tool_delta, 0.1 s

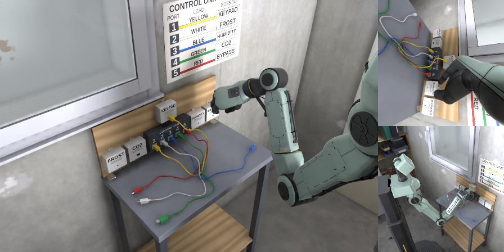R 119 631 995, -9 77 63, -99 -2 -12, 9, tips 20 36 149, 21 77 151, 8 52 90, -13 48 80. Base. Camera 834, -1 58 82, 100 1 0

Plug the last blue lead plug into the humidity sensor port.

R507448506519499521499t500500500i500500500m500500500r500500500 B500500500
